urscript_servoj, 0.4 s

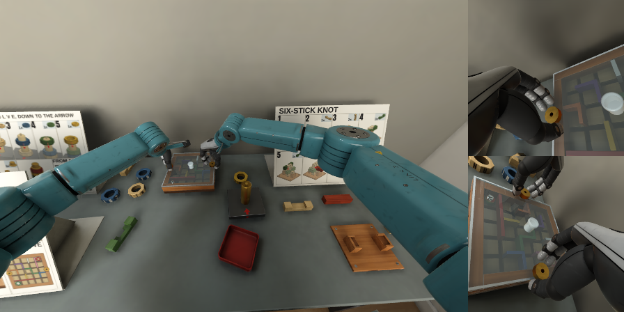R joints 91 20 -89 71 70 -50 19, 645 -47 61, 0 -1 -100, 80 60 -1, 33, tips 15 23 124, 24 71 126, 7 71 125. L joints 85 17 -79 68 39 -76 71, 680 121 62, 0 -1 -100, -96 -28 0, 32, tips 15 -23 124, 24 -71 125, 6 -70 125. Torso joints 239. Base. Head -14 41. Camera 178 -21 501, 73 -18 -66, -24 -97 0
servoj([1.5821, 0.3480, -1.5478, 1.2358, 1.2246, -0.8724, 0.3315]) # right
rq_move(167) # right
set_thumb([0.015, 0.023, 0.124]) # right
set_index([0.024, 0.071, 0.126]) # right
set_middle([0.007, 0.071, 0.125]) # right
servoj([1.4886, 0.2994, -1.3771, 1.1947, 0.6889, -1.3272, 1.2342]) # left
rq_move(169) # left
set_thumb([0.015, -0.023, 0.124]) # left
set_index([0.024, -0.071, 0.125]) # left
set_middle([0.006, -0.070, 0.125]) # left
set_torso([0.239])
set_base([0.000, 0.000, 0.0000])
set_head([-0.2459, 0.7167])

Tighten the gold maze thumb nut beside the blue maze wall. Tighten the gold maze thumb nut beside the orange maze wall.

servoj([1.5261, 0.2083, -1.3425, 0.7959, 1.7389, -1.0656, -0.8306]) # right
rq_move(166) # right
set_middle([0.006, 0.072, 0.125]) # right
servoj([1.5122, 0.0054, -1.3299, 0.7742, 0.5828, -1.6185, 1.6571]) # left
set_middle([0.006, -0.071, 0.125]) # left
set_base([0.000, 0.000, 0.0001])
